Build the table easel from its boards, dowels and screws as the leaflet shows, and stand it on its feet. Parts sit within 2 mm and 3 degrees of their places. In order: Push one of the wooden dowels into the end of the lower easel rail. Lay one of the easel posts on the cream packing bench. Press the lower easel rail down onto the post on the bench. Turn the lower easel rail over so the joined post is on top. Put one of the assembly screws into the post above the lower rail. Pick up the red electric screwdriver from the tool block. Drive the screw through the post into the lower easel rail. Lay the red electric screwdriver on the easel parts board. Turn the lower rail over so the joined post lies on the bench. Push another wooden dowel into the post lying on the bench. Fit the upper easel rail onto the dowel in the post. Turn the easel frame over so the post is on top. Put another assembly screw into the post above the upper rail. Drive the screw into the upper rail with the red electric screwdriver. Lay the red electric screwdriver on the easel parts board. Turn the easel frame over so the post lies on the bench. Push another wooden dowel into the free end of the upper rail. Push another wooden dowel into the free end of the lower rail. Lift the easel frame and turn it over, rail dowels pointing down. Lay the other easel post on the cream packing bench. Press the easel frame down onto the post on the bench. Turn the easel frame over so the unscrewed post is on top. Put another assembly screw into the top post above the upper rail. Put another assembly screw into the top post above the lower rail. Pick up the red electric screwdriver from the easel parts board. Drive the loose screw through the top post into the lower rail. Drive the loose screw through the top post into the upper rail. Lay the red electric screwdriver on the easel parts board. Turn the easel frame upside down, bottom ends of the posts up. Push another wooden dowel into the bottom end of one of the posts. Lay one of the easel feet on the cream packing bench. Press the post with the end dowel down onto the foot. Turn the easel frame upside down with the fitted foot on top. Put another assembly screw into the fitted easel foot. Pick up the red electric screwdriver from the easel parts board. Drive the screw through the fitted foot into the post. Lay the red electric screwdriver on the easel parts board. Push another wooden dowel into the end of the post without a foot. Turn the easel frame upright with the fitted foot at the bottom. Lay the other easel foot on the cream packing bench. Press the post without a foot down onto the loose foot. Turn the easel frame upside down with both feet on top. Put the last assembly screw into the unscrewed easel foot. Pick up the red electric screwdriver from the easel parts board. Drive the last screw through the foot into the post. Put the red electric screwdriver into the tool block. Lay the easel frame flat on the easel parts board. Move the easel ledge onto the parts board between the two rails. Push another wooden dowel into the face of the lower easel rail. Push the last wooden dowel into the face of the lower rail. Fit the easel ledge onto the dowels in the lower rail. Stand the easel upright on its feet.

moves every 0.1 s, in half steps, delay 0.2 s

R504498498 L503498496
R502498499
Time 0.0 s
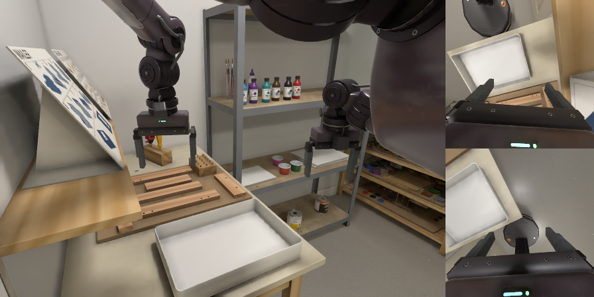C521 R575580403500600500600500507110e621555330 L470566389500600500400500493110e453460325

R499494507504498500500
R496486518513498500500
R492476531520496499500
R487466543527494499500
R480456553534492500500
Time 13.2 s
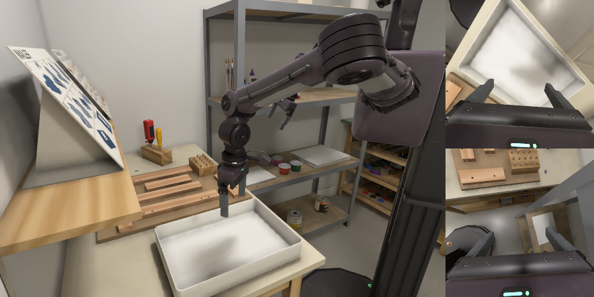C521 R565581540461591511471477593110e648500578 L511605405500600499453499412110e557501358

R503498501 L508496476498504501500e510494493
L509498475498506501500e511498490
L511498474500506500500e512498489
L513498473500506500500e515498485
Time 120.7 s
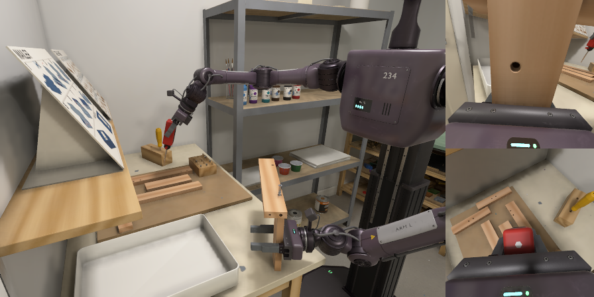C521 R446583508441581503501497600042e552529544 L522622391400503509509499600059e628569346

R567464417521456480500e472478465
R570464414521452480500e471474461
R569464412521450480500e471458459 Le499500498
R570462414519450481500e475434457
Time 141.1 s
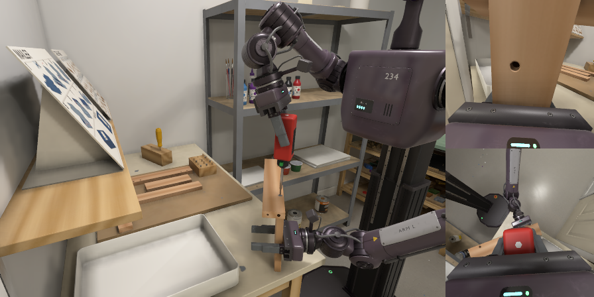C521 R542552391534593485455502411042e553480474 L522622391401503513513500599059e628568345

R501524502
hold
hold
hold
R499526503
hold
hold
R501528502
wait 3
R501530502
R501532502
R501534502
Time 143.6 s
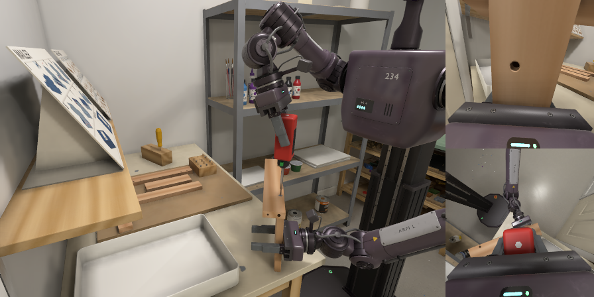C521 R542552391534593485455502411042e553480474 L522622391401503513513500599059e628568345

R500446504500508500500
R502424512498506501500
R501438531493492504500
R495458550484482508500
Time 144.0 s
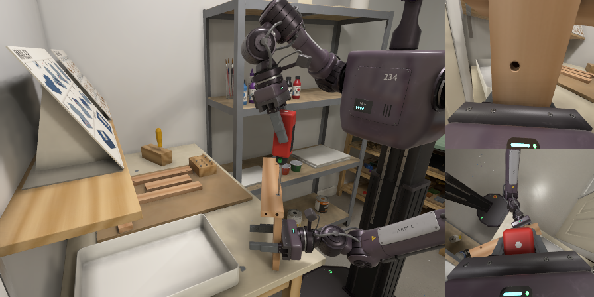C521 R541545391533593484452502412042e556476475 L521622391400503509509499600059e628569345

R484476574476474510500 L502500504
R478488591471468513500
R478494600467464515500
R481498602466462518500
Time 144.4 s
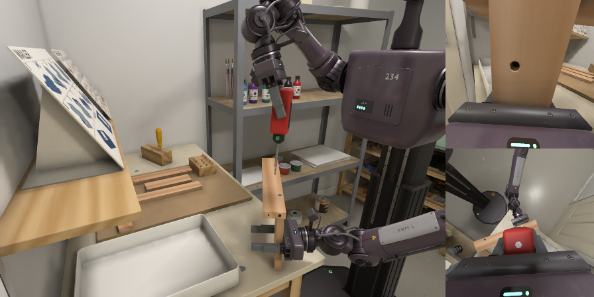C521 R539537403530592476467486407042e554473496 L522622391400503509509499600059e628569345

R485506596467462519500
R485516587468462521500e518532608
R485532575469464523500e514546596
R488546567469464523500e505568588
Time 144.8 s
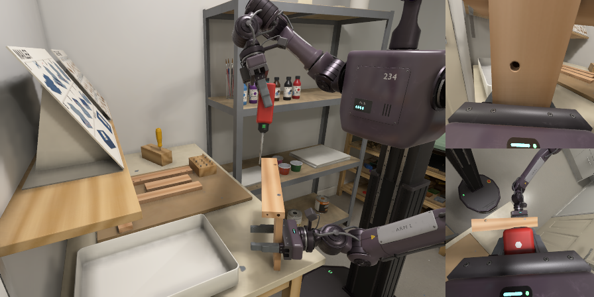C521 R533538424527588460497459409042e555480525 L522622391400503509509499600059e628569345

R489564557470466525500e502584580
R490578550470468529500e506592571
R492586545469468532500e515590562
R495588541469468532500e522586554
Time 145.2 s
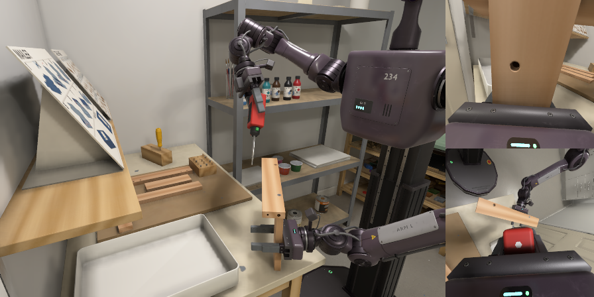C521 R530551438523581446529441425042e557498544 L522622391400503509509499600059e628569345

R495588541469468532500e527580547
R495588541469468532500e530568541
R495590541470470534500e531556533
R492590540471472535500
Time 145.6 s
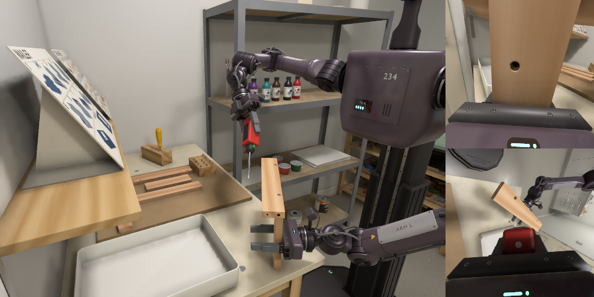C521 R527571448520571433560437451042e563516556 L522622391400503509509499600059e628569345

R492588540472474537500
R493588542473476539500
R495590541474478541500
R493590542472478542500e493520495
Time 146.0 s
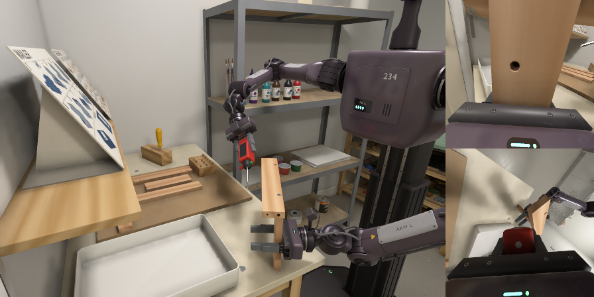C521 R525591457518560422583448479042e569523560 L522622391400503509509499600059e628569345

R493588542472480542500e482522487
R493586542472482542500e471528479 Le500500500
R494582537476482540500e464536469
R497576533477484534500
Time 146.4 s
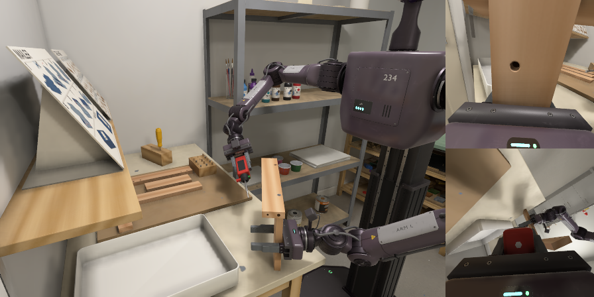C521 R522612466514547413596474502042e566528558 L522622391400503509509499600059e628569345

R499562523483488524500
R500550513490492516500
R502536504494498510500
R504530500497500504500
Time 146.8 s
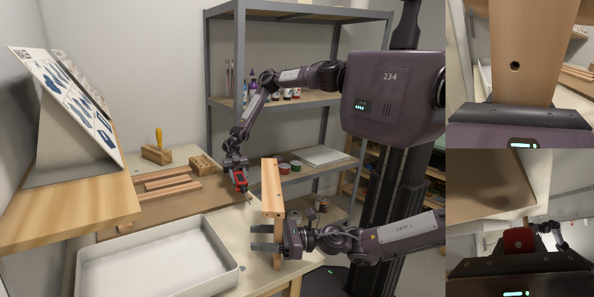C521 R521628473515537408599497515042e560537552 L522622391400503509509499600059e628569345

R504524498
R502520499
R502512499
R503506501500500500524
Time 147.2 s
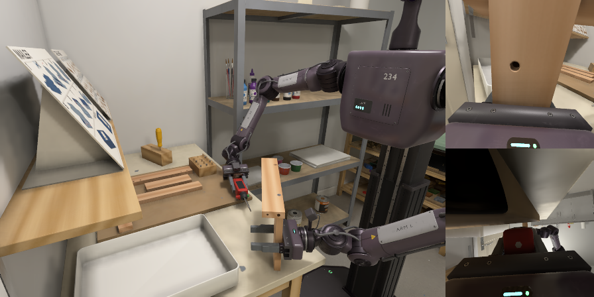C521 R521635473515536408599500516042e558542549 L522622391400503509509499600059e628569345

R504504500
hold
hold
hold
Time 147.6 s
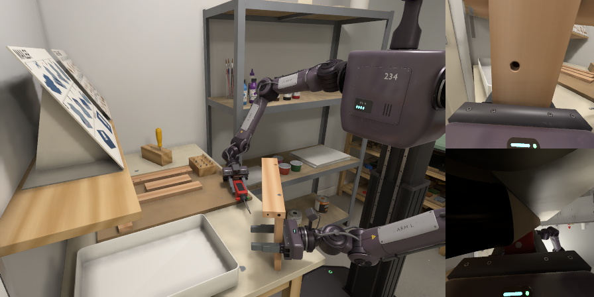C521 R521636473515537408599500516042e558543548 L522622391400503509509499600059e628569345

hold
R504496498
hold
hold
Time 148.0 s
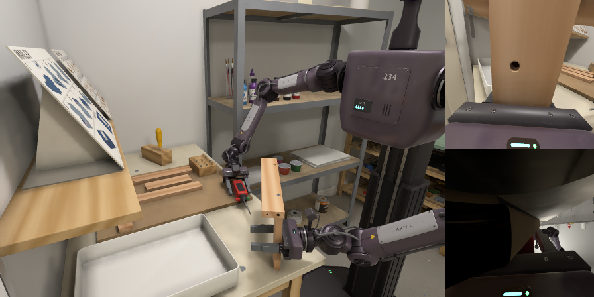C521 R521637473515536408599500516066e558543548 L522622391400503509509499600059e628569345

hold
hold
R503498496
hold
R503496496
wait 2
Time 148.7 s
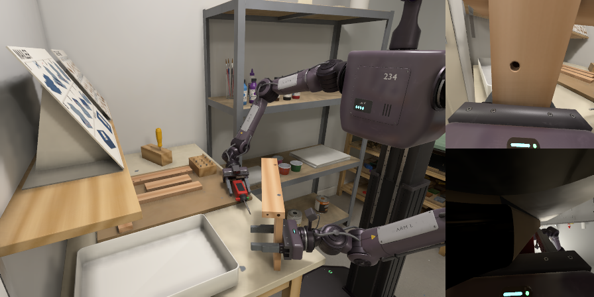C521 R521637473515536408599500516066e558543548 L522622391400503509509499600059e628569345

hold
R502490499 L503492501
R502482499 L503486501504500498500
R503466501 L503482505512500498500
R504454503 L504478512524500499500
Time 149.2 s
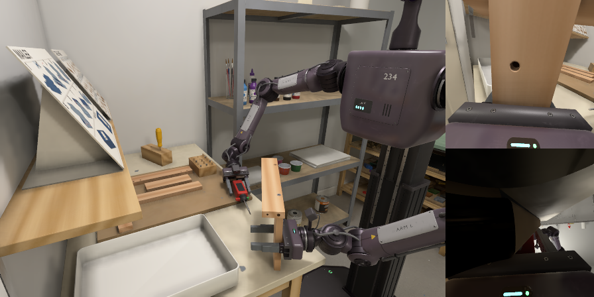C521 R521636473515536408599500516066e558542549 L522622392400503509509499600059e628568345

R497446506504502498500 L506478520538500496500
R490446515510504493460 L507482526549500495500
R476456531519510488460 L506484529554500494500
R463470546528514481460 L507486530555500494500e503512510
